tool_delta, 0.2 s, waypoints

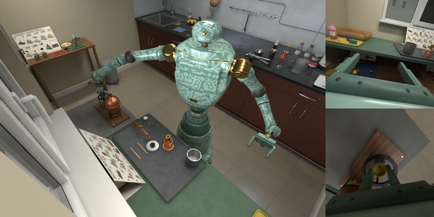R -520 940 1146, -2 100 0, -7 -1 100, 36. L 581 972 627, -72 7 -69, -68 5 73, 110. Base. Camera 1058, -2 69 72, 100 2 0

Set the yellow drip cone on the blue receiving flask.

R500499510500500500497 L500500500 B500500500
